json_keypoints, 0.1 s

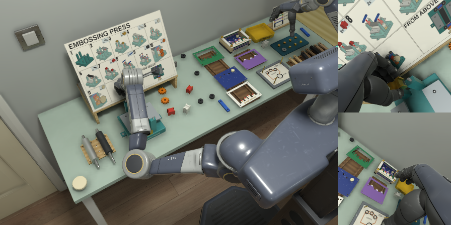R 479 -349 334, 0 0 -100, 100 0 0, 96, tips 15 -12 123, 21 106 124, 4 106 125, -13 107 122, -28 104 102. L 618 298 143, -7 -1 -100, -100 5 7, 15, tips 15 -33 125, 22 -63 124, 4 -63 123, -12 -69 122, -27 -71 109. Base. Camera -153 575 1124, 50 -30 -81, -51 -86 0
{"right": {"points": [479.1, -349.2, 454.1, 420.9, -349.2, 334.2, 536.9, -349.2, 334.0], "thumb": [14.9, -12.0, 123.1], "index": [21.1, 105.6, 124.2], "middle": [3.9, 106.3, 125.3], "ring": [-12.5, 106.7, 121.6], "little": [-28.1, 104.3, 102.2]}, "left": {"points": [625.9, 299.7, 262.3, 600.1, 299.1, 143.8, 635.4, 297.4, 141.4], "thumb": [15.5, -32.7, 125.5], "index": [22.3, -63.4, 124.1], "middle": [3.9, -62.7, 122.9], "ring": [-12.4, -69.5, 121.6], "little": [-27.4, -71.5, 109.4]}, "base": [0.0, 0.0, 0.000]}

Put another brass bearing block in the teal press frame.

{"right": {"points": [479.2, -349.2, 454.1, 421.0, -349.2, 334.1, 537.0, -349.1, 334.0]}, "left": {"points": [627.8, 299.9, 256.4, 606.8, 298.0, 137.8, 627.7, 297.2, 136.0], "thumb": [15.9, -51.1, 119.8], "index": [21.1, -55.2, 121.4], "middle": [3.9, -54.9, 119.6], "ring": [-12.4, -69.4, 121.6], "little": [-27.3, -71.3, 109.4]}, "base": [0.1, 0.3, 0.000]}
